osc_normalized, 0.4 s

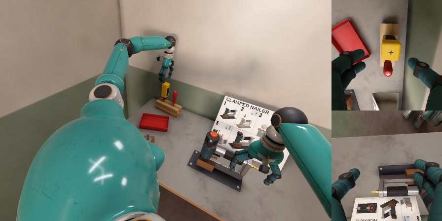R 443 -143 284, 0 0 -100, -63 78 0, 92, tips 0 -55 145, 12 54 147, -12 54 147. L 451 608 269, -1 1 -100, 83 55 0, 72, tips 0 45 146, 12 -44 147, -12 -44 147. Base. Camera 29 -291 754, 35 71 -61, 92 -38 8

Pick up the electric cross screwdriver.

[0.000, 0.000, 0.000, 0.000, 0.000, 0.000, -0.45, 0.000, 0.000, 0.000, 0.000, 0.000, 0.000, 0.000, 0.000, 0.000, 0.033, 0.020, -0.491, 0.000, 0.000, 0.000, 0.03, 0.000, -0.026, 0.000, 0.000, 0.037, 0.000, 0.000, 0.037, 0.000, 0.000, 0.000, 0.000]
